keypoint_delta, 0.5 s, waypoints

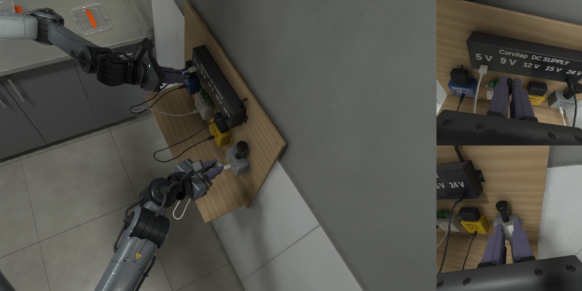R 70 757 377, 68 42 60, 67 -1 -75, 16. L -50 704 655, 81 44 39, 43 0 -90, 11. Base. Camera 1055, 9 86 51, 99 -10 0

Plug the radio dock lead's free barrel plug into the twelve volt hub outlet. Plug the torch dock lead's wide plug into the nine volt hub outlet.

R500500500510500488489501512 L548538464491507514499507494
